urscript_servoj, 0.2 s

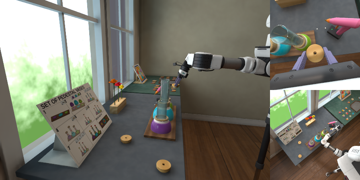R joints -34 95 90 113 -69 -90 85, 751 -154 977, 42 10 -90, 26 -97 1, 56. Torso joints 675. Base. Camera 506 1096 1255, 42 -87 -26, -90 -44 0
servoj([-0.5896, 1.6614, 1.5688, 1.9779, -1.2092, -1.5648, 1.4827])
rq_move(125)
set_torso([0.675])
set_base([0.000, 0.000, 0.0000])

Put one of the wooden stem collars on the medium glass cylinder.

servoj([-0.6592, 1.7272, 1.4880, 1.9698, -1.3038, -1.6396, 1.4518])
rq_move(147)
set_torso([0.676])
